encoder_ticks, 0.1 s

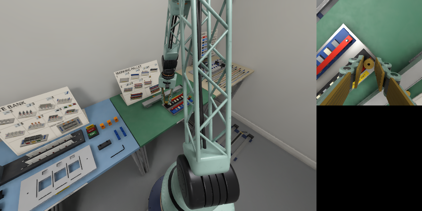R joints 29 33 126 0 21 20, 556 -293 74, 0 0 -100, 76 65 0, 30. Torso joints 146. Camera 45 162 717, 56 -41 -71, -59 -81 0
2380,2422,3481,2047,2290,2277,30,146

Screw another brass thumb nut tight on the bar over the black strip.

2372,2419,3489,2045,2286,2286,30,146
